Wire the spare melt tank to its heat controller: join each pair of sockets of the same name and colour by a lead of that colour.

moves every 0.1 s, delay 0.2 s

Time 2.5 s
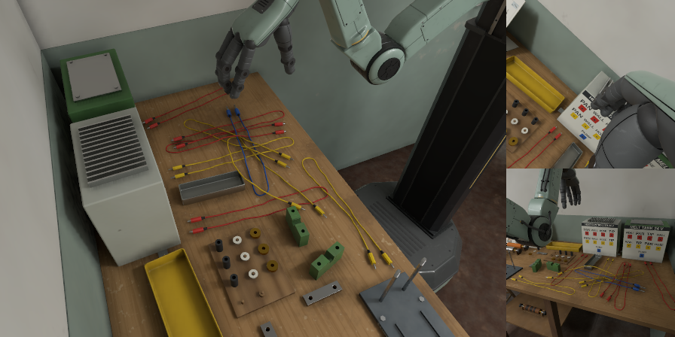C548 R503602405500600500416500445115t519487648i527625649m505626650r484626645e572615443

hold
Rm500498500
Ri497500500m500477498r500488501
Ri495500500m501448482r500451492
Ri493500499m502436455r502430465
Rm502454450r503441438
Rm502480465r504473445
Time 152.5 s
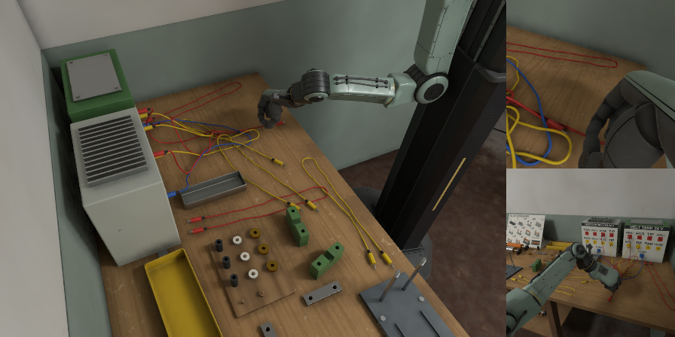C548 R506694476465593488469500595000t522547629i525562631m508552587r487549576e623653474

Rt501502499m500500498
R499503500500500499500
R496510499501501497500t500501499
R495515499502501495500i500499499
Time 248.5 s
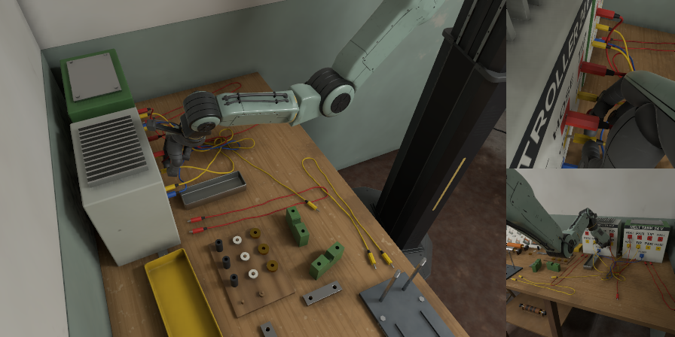C548 R442679412470590467476527593000t520540629i527563632m508554576r486552567e546636440

hold
Rt503508497
hold
hold
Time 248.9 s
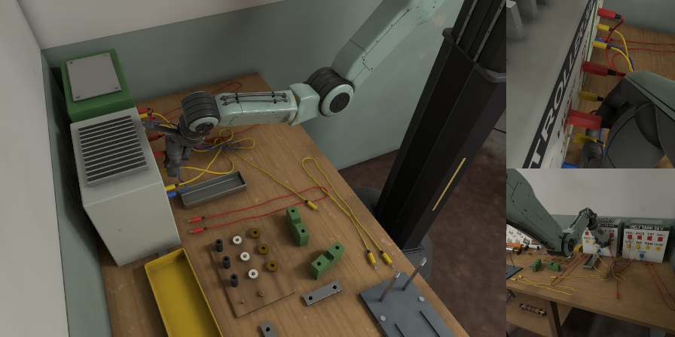C548 R442679411471590467477526594000t520540629i525563632m508554576r486552567e545636440

R499501501
hold
hold
hold
Rt503514493i503487492m500499502r500500501
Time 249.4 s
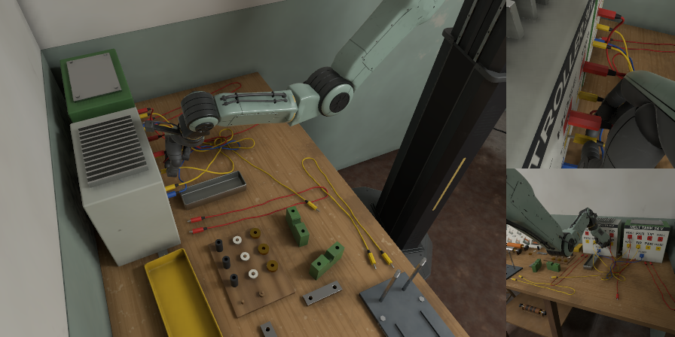C548 R442679412472590467477526594000t520540630i525563632m508554576r486552567e545636440

R499500500t504522488i504480486r500499502
Rt506528484i506476482m500500501r500500501
R498500500t506528484i506476481m500501499
R497500499r500501499
R495500499
R494500498m500500499r500500499
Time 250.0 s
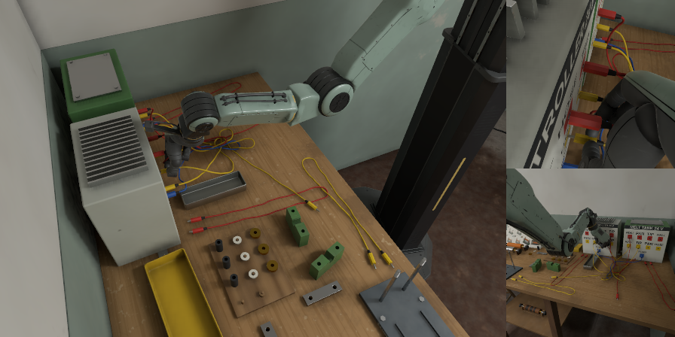C548 R442679411471590468477526594000t520540629i525563632m508554577r486551569e545636440

R493500498
R491499497
R490499496
R489499496
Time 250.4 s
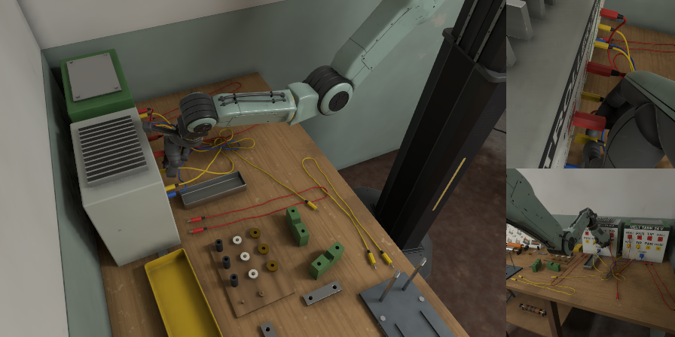C548 R441679411471590468477526594000t519541629i525563631m508554576r486552568e544634439

R488500495
R488500495
R487500495
R487500495
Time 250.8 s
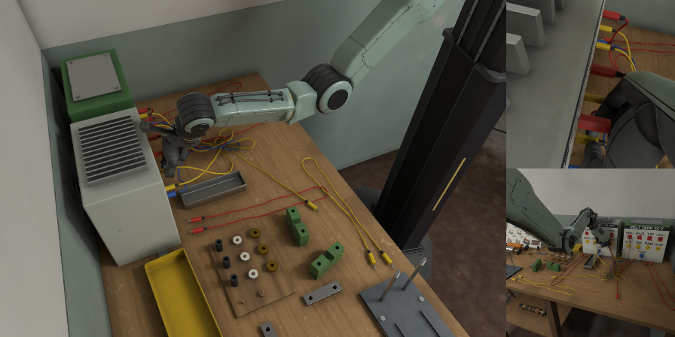C548 R440679411471590468478526594000t518541629i525563631m508554576r486552568e543633438

hold
hold
R493500498
R498500500
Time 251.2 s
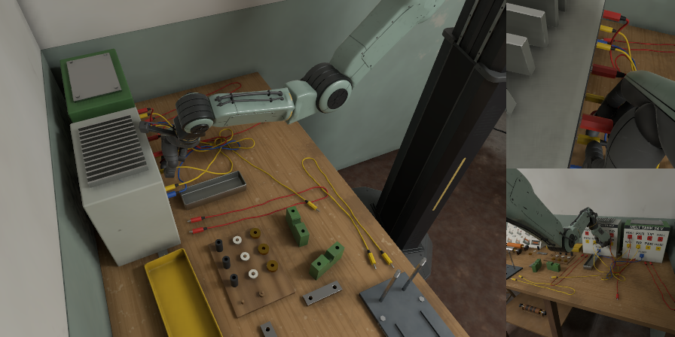C548 R439679410471590468478526594000t516542628i525563631m508554576r486552568e542632438

R500500501
R500500501
R500500501
hold
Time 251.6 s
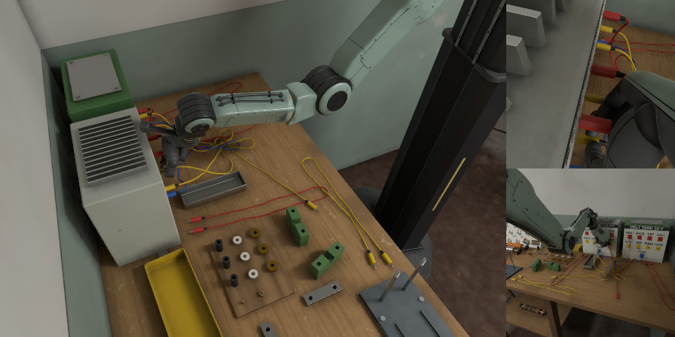C548 R440679411471590468477526594000t517541629i525563631m508554576r486552568e544634439

hold
R501499502t508524486i505479483m500500501r500500501
R503496503t506513493i502492492m500499506r500498505
R507488505t504500499i499507498m499501509r500497508
R513478509t504505499i500504499m499499511r500499507
